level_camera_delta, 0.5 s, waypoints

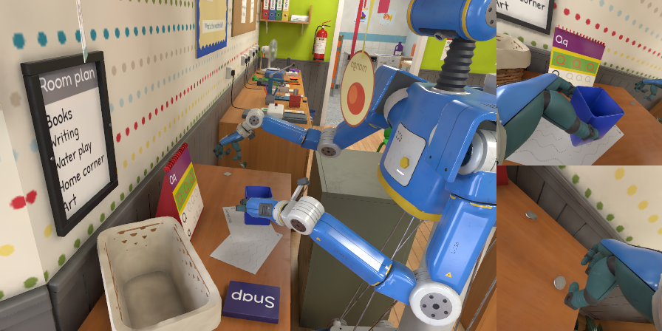R -55 575 1316, 0 100 -1, -99 0 15, 28, tips 16 17 107, 16 76 108, 6 44 74. L 61 515 856, 0 50 87, 100 -1 0, 78, tips 15 0 125, 21 -95 127, 4 -91 125. Base. Camera 642, 2 41 91, 100 -6 0

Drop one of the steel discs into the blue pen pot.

R499525498500500500499t500500500i500499500m500500500 L474496574500500500485t500486502i500506501m500510499 B500500500
